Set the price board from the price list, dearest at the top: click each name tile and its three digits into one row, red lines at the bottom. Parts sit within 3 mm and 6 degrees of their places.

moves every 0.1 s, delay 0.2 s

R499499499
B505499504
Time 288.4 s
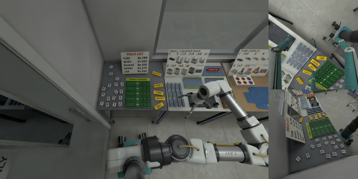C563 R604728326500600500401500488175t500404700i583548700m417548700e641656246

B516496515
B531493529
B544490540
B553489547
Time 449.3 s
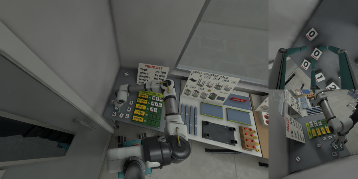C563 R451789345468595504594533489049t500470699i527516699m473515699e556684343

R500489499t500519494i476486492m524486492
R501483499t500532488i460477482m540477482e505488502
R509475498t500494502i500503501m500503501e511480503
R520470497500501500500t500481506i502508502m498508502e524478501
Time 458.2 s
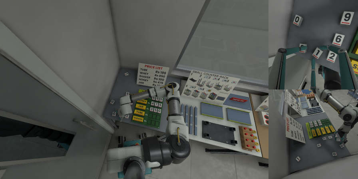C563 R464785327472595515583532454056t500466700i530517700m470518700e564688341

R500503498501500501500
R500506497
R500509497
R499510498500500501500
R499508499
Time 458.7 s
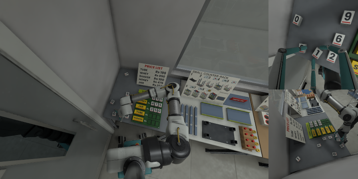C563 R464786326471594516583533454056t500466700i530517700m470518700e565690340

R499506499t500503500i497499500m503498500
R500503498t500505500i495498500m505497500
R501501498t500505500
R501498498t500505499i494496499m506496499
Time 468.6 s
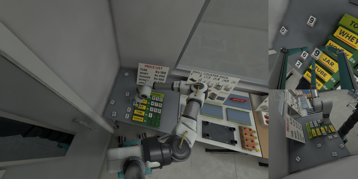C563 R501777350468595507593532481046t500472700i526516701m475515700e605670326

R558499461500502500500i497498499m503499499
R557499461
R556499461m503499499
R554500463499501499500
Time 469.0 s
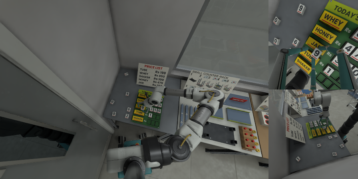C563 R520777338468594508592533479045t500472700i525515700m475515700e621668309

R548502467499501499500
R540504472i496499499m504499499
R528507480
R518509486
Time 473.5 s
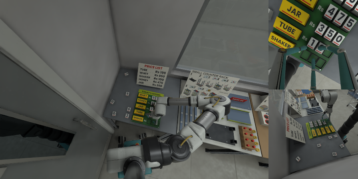C563 R540784318493600505597508477052t500466700i526513700m470518700e623670308

R468485533499499505500i504503499e484493521
R457490543500499505500i496494496e475498531
R451494549501499505500i494492496e468502535
R449497552501499506500i496494497e465502535
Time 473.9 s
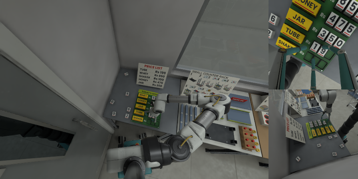C563 R533780324489599503597512477062t500466700i535525704m470518700e618668314

R448497553502499506500e463504533
R447498554502499506500
R447498554502500506500
R447499554502500506500
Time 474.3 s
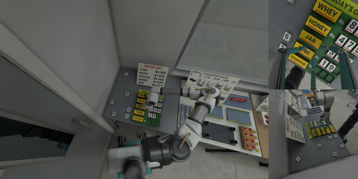C563 R517779341483599504596517478056t500466700i530517700m470518700e606669325

R448499553502500506500
R448498553502499506500
R448498553502499506500
R449499552502499506500e458512519
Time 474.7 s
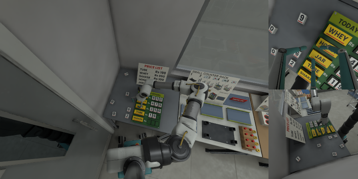C563 R500779358477597505595523479056t500466700i530517700m470518700e593673333

R451500550502499505500
R457504544502500505500
R464508536502500504500
R476512525
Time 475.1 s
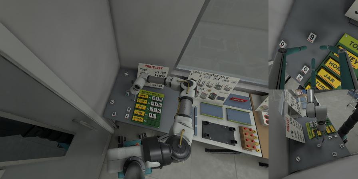C563 R485779375472596506594529480056t500466700i530517700m470518700e579676339

R485513515501500503500
R492512507501500502500
R496508502
R498504500
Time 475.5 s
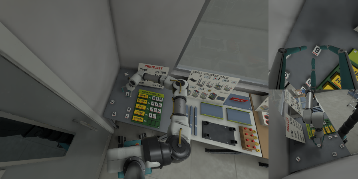C563 R477782383469595506593532480056t500466700i530517700m470518700e573681340

R499502499
hold
hold
hold
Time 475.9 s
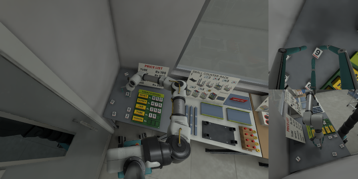C563 R477784383468594507592533481056t500466700i530517700m470518700e573682340

R499503498
R500506498
R500510498
R500510498
R499508498
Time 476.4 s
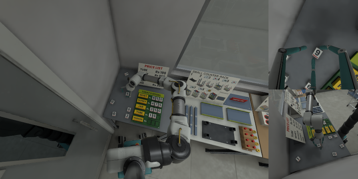C563 R477786383468595507592533480056t500466700i530517700m470518700e572683340

R499505498t500503500i497498500m503498500
R500503498t500505500i495497500m505497500
R501501498t500505500
R501498499t500507499i492495498m508495498
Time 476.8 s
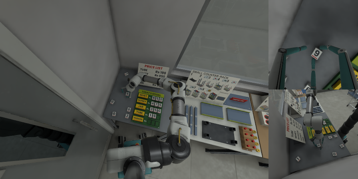C563 R477788383468594507592533480053t500467700i529516700m472517700e572684339

R500495499t500518494i477487492m523487492
R500488499t500501500i499500500m501500500
R501482498t500494502
R507474492i500507501m500506501
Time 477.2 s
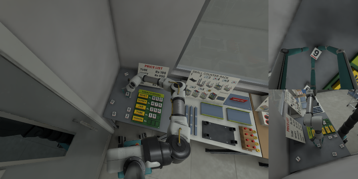C563 R477788383468594507592533481033t500482696i524508698m476509698e573684339

R516469485i498504500m501503500
R531472473
R544481462m502501500
R553489454i498500500m502500500e558484475
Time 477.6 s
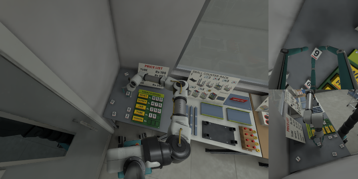C563 R480780380468594507592533480045t500472700i525516700m475515700e580679338

R557495451i498499500
R558497450499501500500m503499500
R558498449i497498499m503498500
R558498449i497498499m503498499
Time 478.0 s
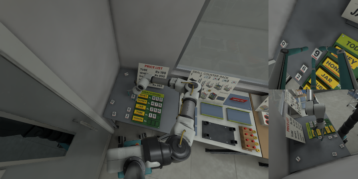C563 R496777367468594508592533481046t500472700i525516700m474516700e598674330

R558499449500501499500m503498499
R558499449i497498499
R557499449
R557499449i496499499m504499499e548489438
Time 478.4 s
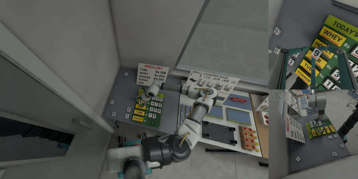C563 R515777352468594508592533479044t500472700i525515700m475514700e616672315

R557499450499501500500
R556498451
R554499452
R548501457m504499499
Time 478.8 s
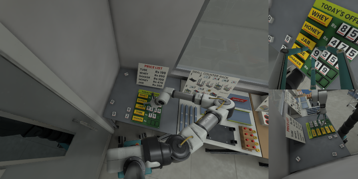C563 R533777337468594508592533479044t500472700i525514699m475514700e630669295

R540504464
R528507474i495500499
R518510483
R509509490m505499499
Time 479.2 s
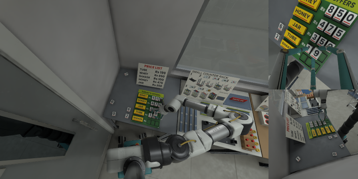C563 R548778324468594508592533478044t500472700i525514699m475514700e637666277

R504507495
hold
hold
Rm505500499
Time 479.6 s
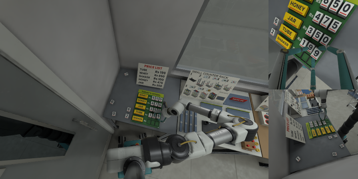C563 R552781321468594508592533478044t500472700i525514699m475514700e638666274

hold
hold
R498503499
R497508500m506499499
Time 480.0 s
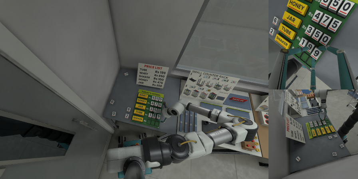C563 R552781321468595508592533478044t500472700i525514699m475514700e638666274

R497511500i495499500
R498511500t500497500i497500500m503501499
R499509499t500494500i501503500m499503499
Rt500494500i501503499m498504499
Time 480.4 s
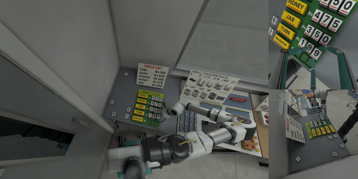C563 R552784321468595508592533478044t500472700i525514700m476514700e637667277

Ri502503499m498503500
R498498499500500499500i503501500m498502500
R497490499499499495500m497500501
R495483498498499491500i503500501
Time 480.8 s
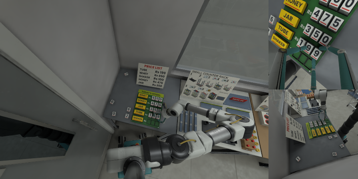C563 R552786321468595508592533478053t500466700i527517699m473518699e637667277

R491484490497500488500i502500500
R488490481497500486500i501500500
R487498479497500485500e487503536
R489503483497500486500e483506539
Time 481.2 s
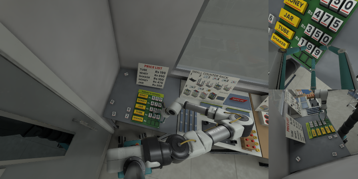C563 R551782320477597505594524478056t500465700i530517700m470518700e635668283

R493509490498500489500
R496515495
R498519497
R499522496
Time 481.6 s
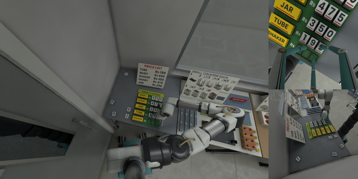C563 R549783315490599503597510477056t500465700i529517699m470518700e631669294

R499521497
Ri502501506
R499517496
Ri504502509
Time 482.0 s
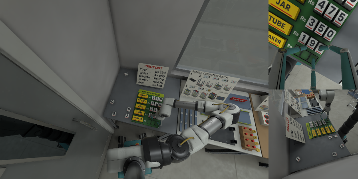C563 R549786317494600505597507477054t500465700i528516693m470518700e630671297

R499516495496500503500i504502510
Ri505502511
Ri506503512
R499516496i505503511
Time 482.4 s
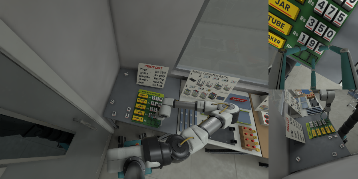C563 R550786317495600506597507477054t500465700i527516694m470518700e630671298

R499508496i505503510
R498500497i505503509
R494492501495501505500
R489487509496503506500
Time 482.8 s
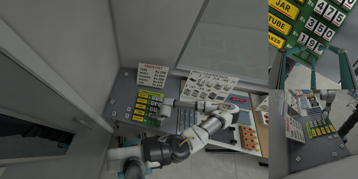C563 R550784317495600507597506477054t500465700i527515699m470518700e630670297

R480486523498506507500i505503502
R471486535499508507500i504500499
R464489545501510507500i499499496e485499527
R459493551502512508500i498499496e479500533
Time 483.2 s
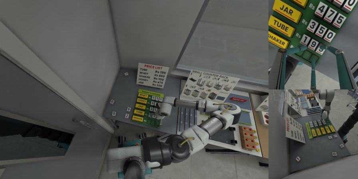C563 R545781319490599504596511473058t500465700i532519705m470518700e629670298

R457495555503512508500i498499497
R457497556503513508500i500500498
R457498556504513508500i500500499
R457499556504513508500
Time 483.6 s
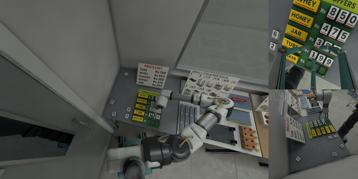C563 R533779336483598507591518462056t500465700i530517700m470518700e621671309

R457499557505513507500
R457499557505513507500e469509529
R458498557505513507500e469509527
R459498557505512507500e468508526
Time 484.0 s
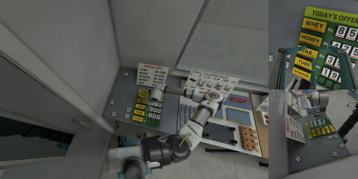C563 R519779354477596514583527450056t500465700i530517700m470518700e611674319

R459498557506512506500
R460499557506513506500
R460499558506513506500
R460498558506513506500
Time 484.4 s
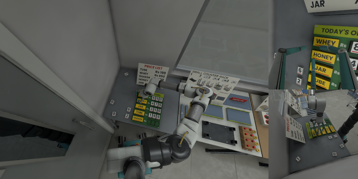C563 R506779373473594522573535442056t500465700i530517700m470518700e600676328

R461499559507513506500
R462499559507513506500e459510519
R463499559507513505500
R464498560507513505500
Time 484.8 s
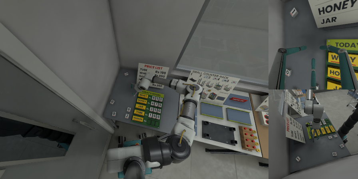C563 R494778392471590531562543434056t500465700i530517700m470518700e588680334

R465499561507513505500
R467499562508513505500
R470499562508513504500
R473499563508512504500
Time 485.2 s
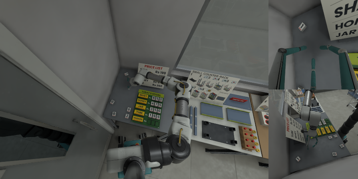C563 R483778413471586541550551429056t500465700i530517700m470518700e573684339

R478499563508512504500
R483500561508512503500
R490504554507511503500
R496508544506509502500
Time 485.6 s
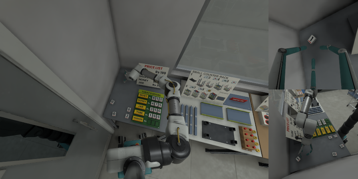C563 R476778433473582551538558428056t500465700i530517700m470518700e556688341

R500513528505507502500
R502515515504505501500
R501512506
R500508501502502500500
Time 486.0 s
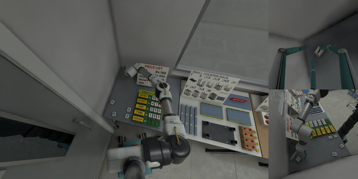C563 R475781447476578558529563428056t500465700i530517700m470518700e545692340

hold
hold
hold
hold
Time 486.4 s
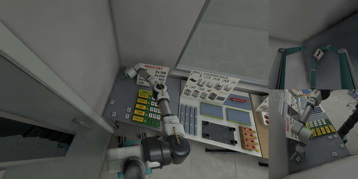C563 R475784449477577560528564428056t500465700i530517700m470518700e543693340

hold
hold
hold
R500497497
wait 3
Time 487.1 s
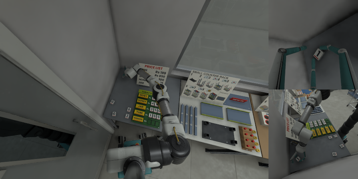C563 R475784449478577560527564428056t500465700i530517700m470518700e543693340

hold
R498502498
R497505497
R497509497
R498509497
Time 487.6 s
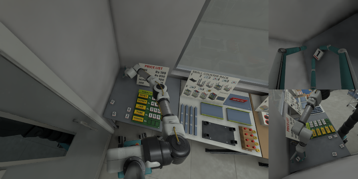C563 R475785449478577560528564428056t500465700i530517700m470518700e542694340

R499507498
R500504498t500503500i497498500m503498500
R500502497t500506500i495497500m504497500
R500500496m504497500
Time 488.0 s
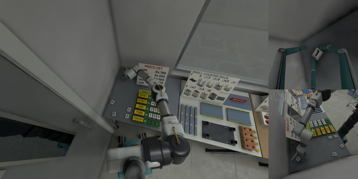C563 R475787448478577560528564428055t500466700i529517700m471517700e540695339

R500498496t500506498i493496498m507496498
R500494497t500518495i478487493m523487493
R500488497t500528491i465480486m536480486
R500482496t500495502i500503501m500503501
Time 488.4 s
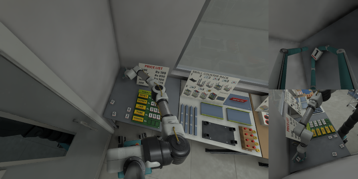C563 R475788448478577560527564428038t500477697i524511699m476512699e541695339

R503474489i502508502m498508502
R507469480t500481506i503510502m497510502
R515472463t500495501i499507500m500506500
R522480447i498504500m501503500e563475501
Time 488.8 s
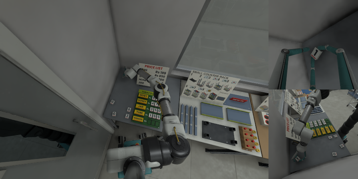C563 R476781446478577560527564429044t500473699i526513700m474514700e548691341

R527489436i498500500m502500500e566481495
R529494431m502497500e562486491
R529497430i498497499m502497499e559492486
R528499429i498498499m502498499e554494484
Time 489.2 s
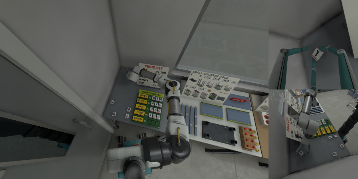C563 R483776429477576561527565429046t500472699i526515700m474515700e568683341

R528499430
R528499430500499500500i498499500m503499499
R528499431500497500500
R528499431500493500500i497499500e549497474
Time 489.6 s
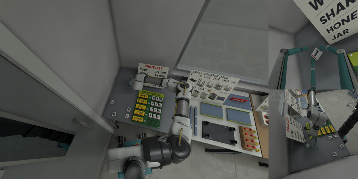C563 R492776407477576560527565429044t500472699i525514700m475514700e584682335

R528498432500488500500e549492472
R528499433499484500500e551487469
R528499434499481500500i496499499m503500500e552486465
R528499434499479500500e550484462
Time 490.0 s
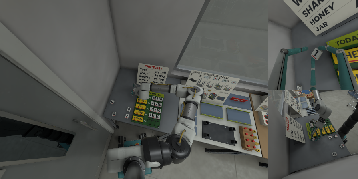C563 R501776386471576558535565432044t500472699i525514700m475513699e600681327

R528499434500478500500i496500499e547483460
R527498434500478500500
R527499434499478500500m504499499
R527499434499479500500
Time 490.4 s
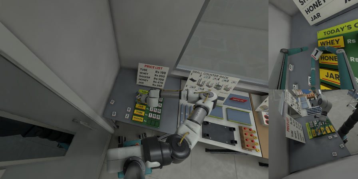C563 R509776365459576550549565442044t500472699i525514700m475514700e615676315

R527499435499479500500i496500499m505499499
R527499434500479500500e536485447
R527499434500478500500e534488442
R526499434500478500500m505500499e532488440
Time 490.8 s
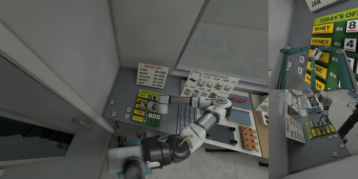C563 R517776344449577539562564454044t500472699i525514700m475514700e627671301

R524499440500480501500e526490443
R521499446500482501500e520491449
R517501453500484501500m505499499e516495453
R515503458500485501500i495499499e513498457
